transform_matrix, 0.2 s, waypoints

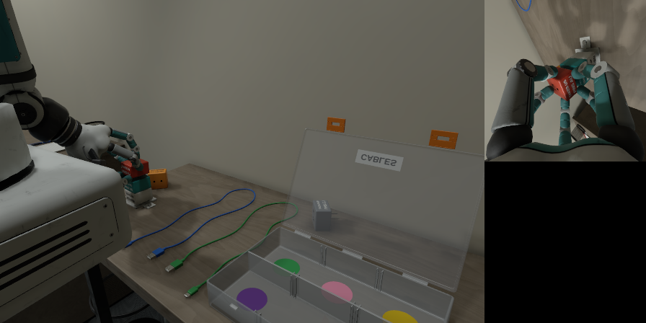R 431 284 859, 71 -8 -70, -10 97 -21, 48, tips 0 -33 146, 29 -9 144, 17 24 145, -19 26 146, -28 -9 144. Base. Camera 14 -338 1120, 77 54 -35, 56 -83 -4
matrix: -0.699 -0.105 0.707 0.431 -0.224 0.971 -0.078 0.284 -0.679 -0.213 -0.703 0.859; gripper: 0.048; thumb: 0.000 -0.033 0.146; index: 0.029 -0.009 0.144; middle: 0.017 0.024 0.145; ring: -0.019 0.026 0.146; little: -0.028 -0.009 0.144
base: 0.000 0.000 0.000

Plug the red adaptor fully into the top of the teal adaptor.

matrix: -0.730 -0.101 0.676 0.430 -0.229 0.968 -0.102 0.284 -0.645 -0.229 -0.730 0.866; gripper: 0.050; thumb: 0.000 -0.034 0.146; index: 0.030 -0.010 0.144; middle: 0.018 0.026 0.145; ring: -0.020 0.026 0.145; little: -0.030 -0.010 0.144
